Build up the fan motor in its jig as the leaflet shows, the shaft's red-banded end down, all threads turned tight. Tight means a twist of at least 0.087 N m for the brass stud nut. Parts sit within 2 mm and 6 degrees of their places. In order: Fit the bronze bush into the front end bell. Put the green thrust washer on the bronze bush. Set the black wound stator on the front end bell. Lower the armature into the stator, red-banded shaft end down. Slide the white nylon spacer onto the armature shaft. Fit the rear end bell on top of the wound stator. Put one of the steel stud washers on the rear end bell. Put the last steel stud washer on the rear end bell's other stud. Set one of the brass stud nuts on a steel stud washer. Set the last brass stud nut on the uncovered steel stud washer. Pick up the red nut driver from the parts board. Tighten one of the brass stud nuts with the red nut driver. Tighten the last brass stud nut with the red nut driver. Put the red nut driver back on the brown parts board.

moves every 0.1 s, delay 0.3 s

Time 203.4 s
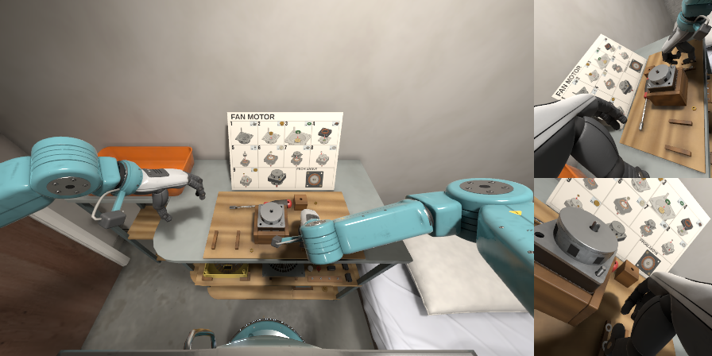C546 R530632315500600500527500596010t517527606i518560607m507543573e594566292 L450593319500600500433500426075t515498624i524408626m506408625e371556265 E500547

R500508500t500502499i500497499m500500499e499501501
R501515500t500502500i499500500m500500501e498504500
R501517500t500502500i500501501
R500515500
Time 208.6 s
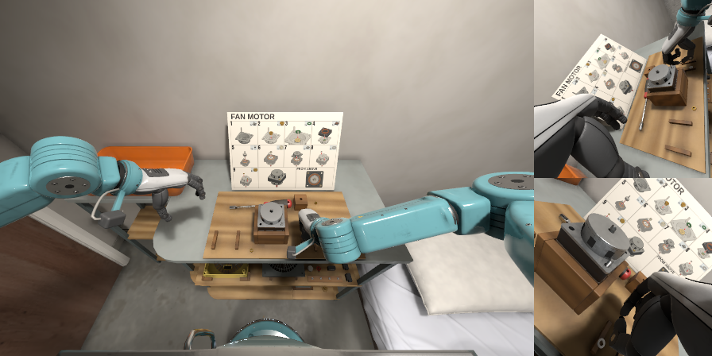C546 R529630314500600500491500600001t518535606i519557607m507544564e601560290 L450593319500600500433500426075t515498624i524408626m506408625e371556265 E500547

R497483500500468501500
R497483501500468500500
R496484500500467500500
R495485500499468500500e495467503
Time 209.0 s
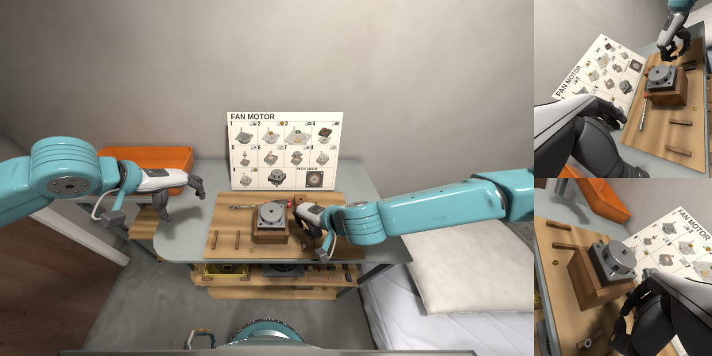C546 R529622314500600500447500585001t518535606i519557607m507544564e609547287 L450593319500600500433500426075t515498624i524408626m506408625e371556265 E500547

R494487501499471500500e491473505
R493488501500474500500e485469508
R493490501500476500500e483472509
R491492502500478500500e489492507
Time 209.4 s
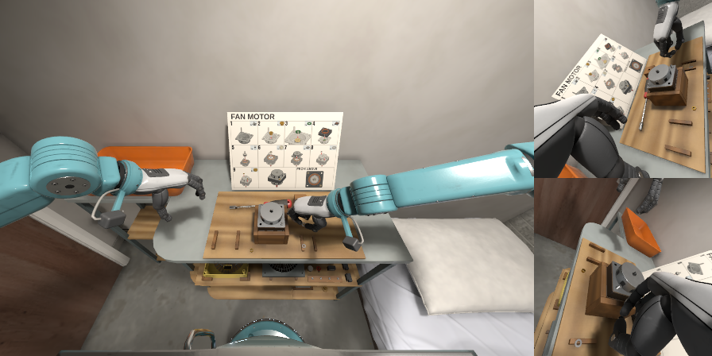C546 R527616314500600500415500552001t518535606i519557607m507544564e610534286 L450593319500600500433500426075t515498624i524408626m506408625e371556265 E500547

R489494501500478500500e497513505
R487497499500475500500e496524507
R483500500500471500500e489527511
R480502501500471501500e482527514
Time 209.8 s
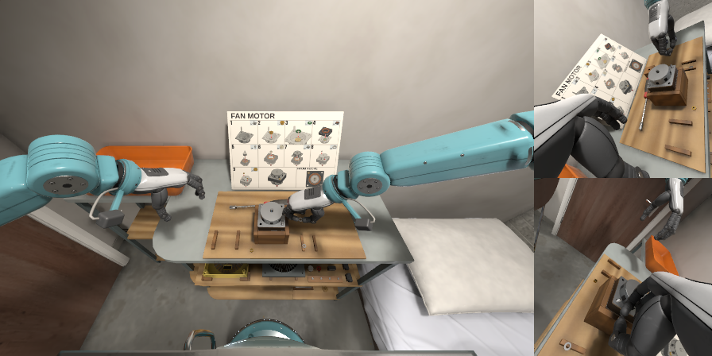C546 R524611315500600500402500521001t518535606i519557607m507544564e605524289 L450593318500600500433500426075t515498624i524408626m506408625e371556265 E500547

R480502501500474501500e479521514
R483503501500480500500e479514512
R489504501500488500500e484509508
R494505500500494500500
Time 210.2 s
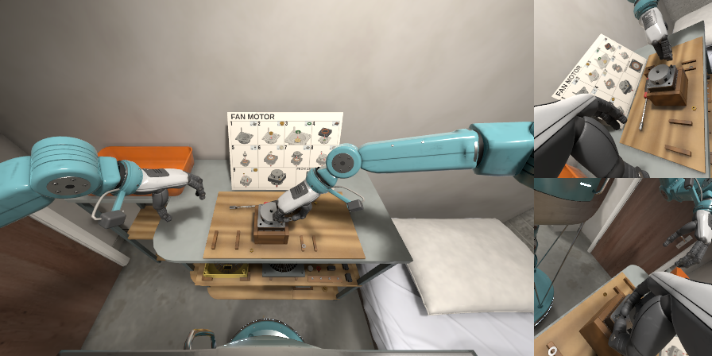C546 R516612316499600500402500481001t518535606i519557607m507544564e600536294 L450593319500600500433500426075t515498624i524408626m506408625e371556265 E500547

hold
hold
hold
hold
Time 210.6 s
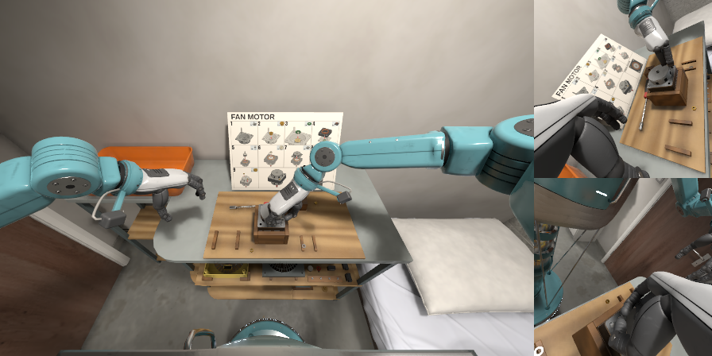C546 R512614316500600500406499465001t518535606i519557607m507544564e594540298 L450593319500600500433500426075t515498624i524408626m506408625e371556265 E500547

R500501500
R500503499
R500505499
R500505499
R500504500
R500503500
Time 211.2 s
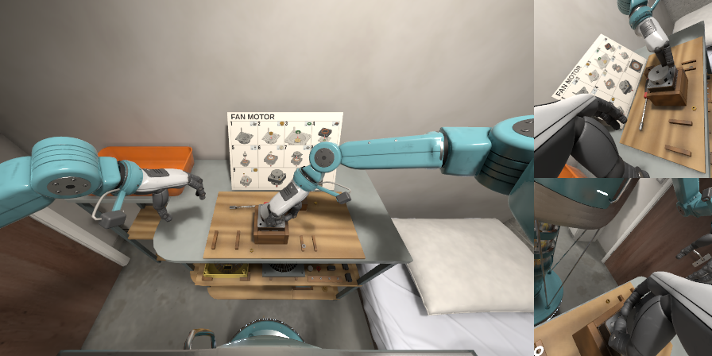C546 R512614316500600500406500466001t518535606i519557607m507544564e593541298 L450593319500600500433500426075t515498624i524408626m506408625e371556265 E500547

R500502500
R500502500
R500502500
R499502500
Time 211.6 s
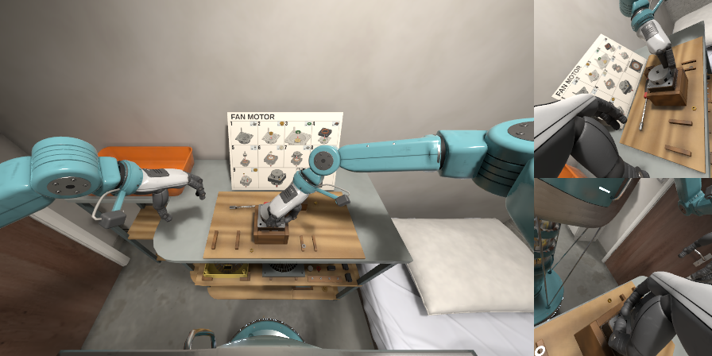C546 R512616316500600500406500466001t518535606i519557607m507544564e593542298 L450593319500600500433500426075t515498624i524408626m506408625e371556265 E500547

R500502500
R500502500
R500502500
R500503499
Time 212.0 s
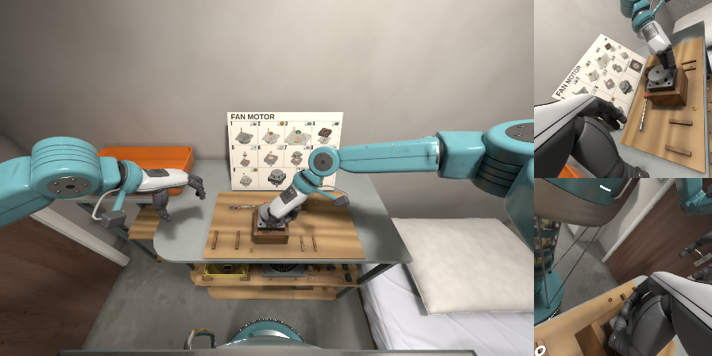C546 R512617316500600500406500466001t518535606i519557607m507544564e593542298 L450593319500600500433500426075t515498624i524408626m506408625e371556265 E500547

R500503499
hold
R500502500
hold
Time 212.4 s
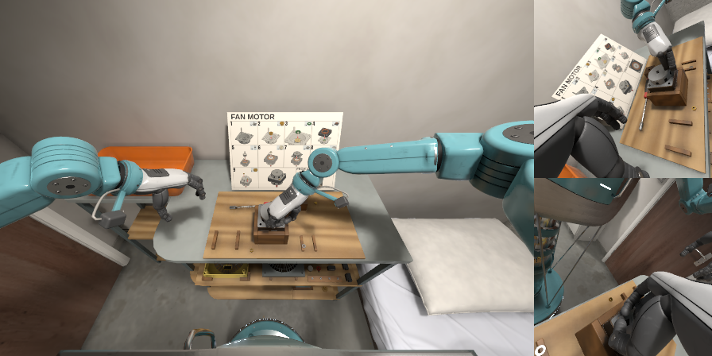C546 R512618316500600500406500466001t518535606i519557607m507544564e593543298 L450593319500600500433500426075t515498624i524408626m506408625e371556265 E500547

R500500500
hold
hold
hold
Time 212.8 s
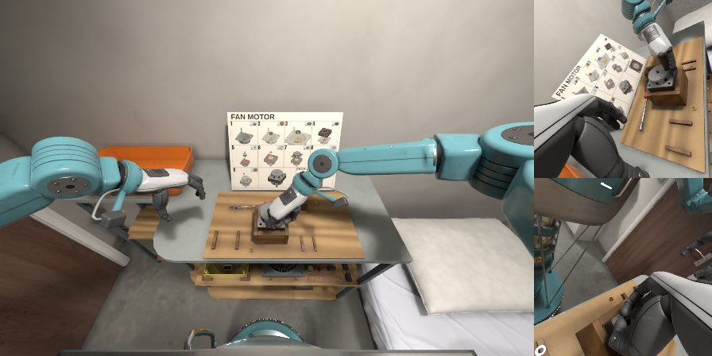C546 R512618316499600500406499466001t517535606i519557607m507544564e593544298 L450593319500600500433500426075t515498624i524408626m506408625e371556265 E500547

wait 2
Ri500498499
Rt500502499i500499500
Rt500499500i500501500
hold
Rt500498500i500502500
Ri500502500
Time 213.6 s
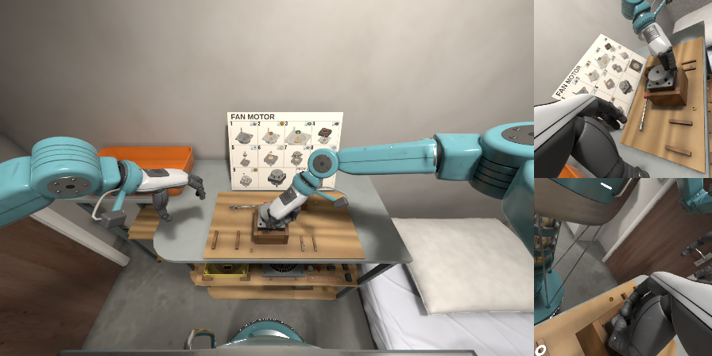C546 R512618316499600500406499466001t517535606i519557607m507544564e593543298 L450593319500600500433500426075t515498624i524408626m506408625e371556265 E500547

hold
R500497500
R500493500
R500486500i499501500m500500502
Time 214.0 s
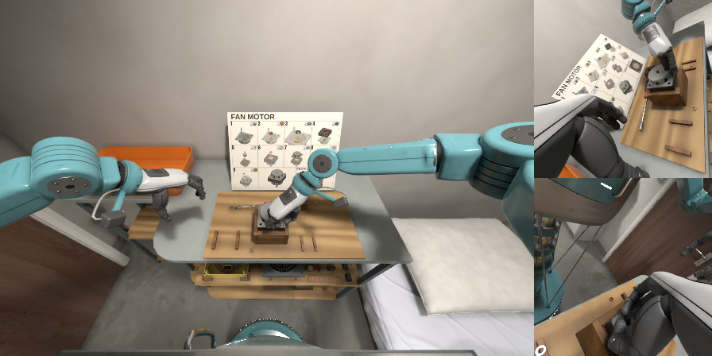C546 R512618316500600500406499466003t517533606i519559607m507544564e593543298 L450593319500600500433500426075t515498624i524408626m506408625e371556265 E500547

R500478500m500499505
R500472500m500499507
R500472499i500501500m500500506
R500480500m499500505
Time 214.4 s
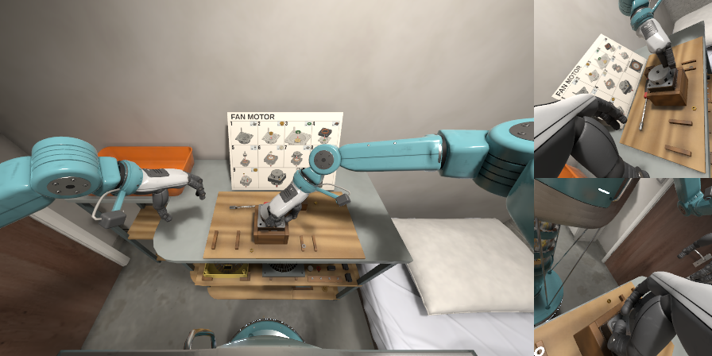C546 R512614316500600500406500466004t517533606i518560607m507544565e594542298 L450593319500600500433500426075t515498624i524408626m506408625e371556265 E500547

R500491500m500500502e499491500
Rm500500502e498496501
hold
hold
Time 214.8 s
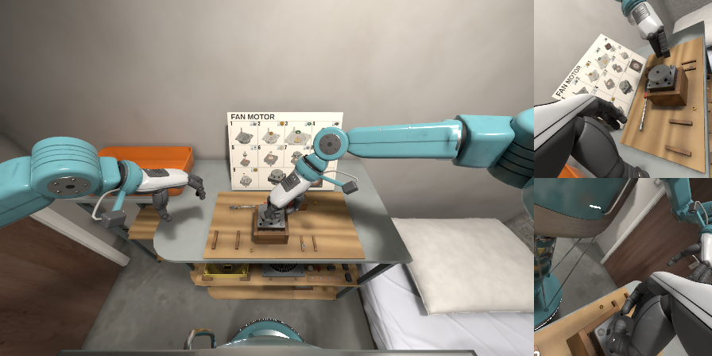C546 R512604316500600500406500466004t517533606i518561607m506543573e595537297 L450593319500600500433500426075t515498624i524408626m506408625e371556265 E500547

R503500500500503500500
R505501498500508500500
R508505497500516500500
R511510497500524500500
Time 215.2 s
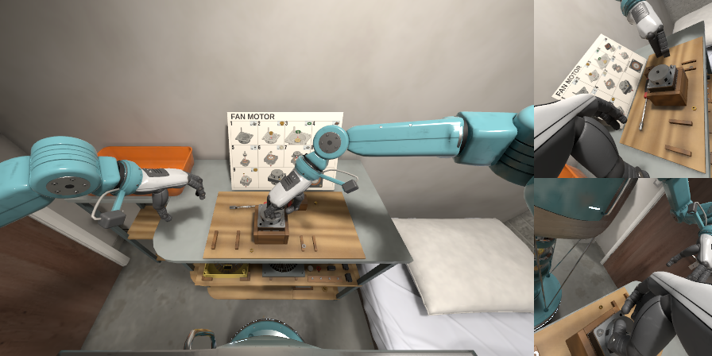C546 R512604316500600500406500466004t517533606i518561607m507543574e595535297 L450593319500600500433500426075t515498624i524408626m506408625e371556265 E500547

R511513496500527500500e511481491
R510512497501527500500e505473493
R509510497500527500500e501476495
R507508495499525500500e506495495
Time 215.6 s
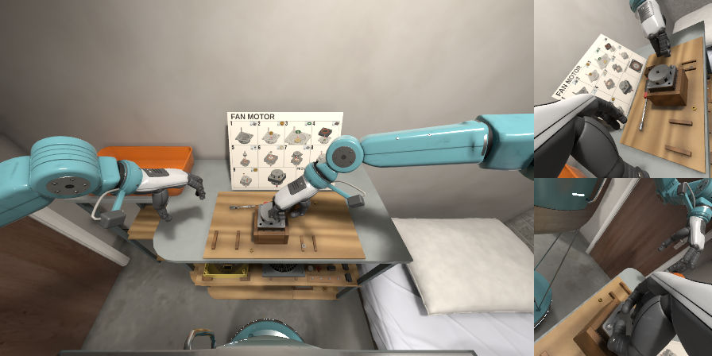C546 R516607314500600500400500492004t517533606i518561607m507543574e600533294 L450593319500600500433500426075t515498624i524408626m506408625e371556265 E500547

R506508496499523500500e515520493
R507508498500525500500e523537489
R509510498500529500500e521540488
R509510498501532500500e512536491
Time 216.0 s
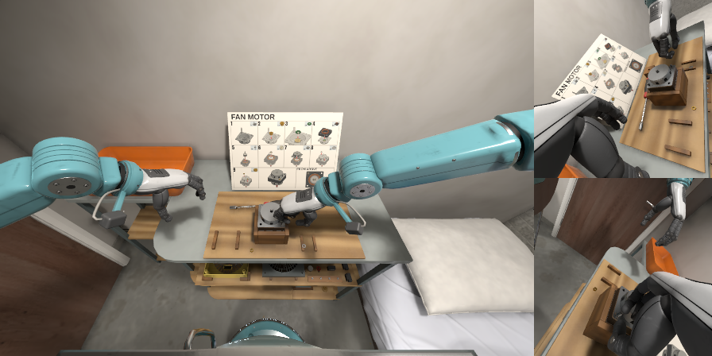C546 R519611312500600500404500528004t517533606i518561607m507543574e602526291 L450594319500600500433500426075t515498624i524408626m506408625e371556265 E500547

R508510499501533500500
R508510499501533501500
R509511498500533501500
R509512497500533500500
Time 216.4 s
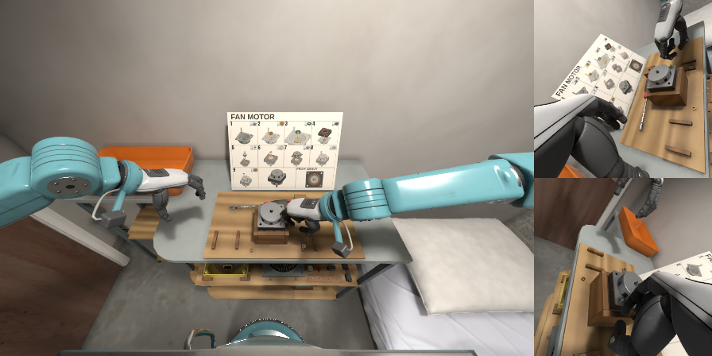C546 R523615311500600500424500565004t517533606i518561607m507543574e609541287 L450593319500600500433500426075t515498624i524408626m506408625e371556265 E500547

R508512497500532499500e485522507
R507513497500532499500e481521509
R508515497500532500500e481524506
R507516497500531500500e480525505
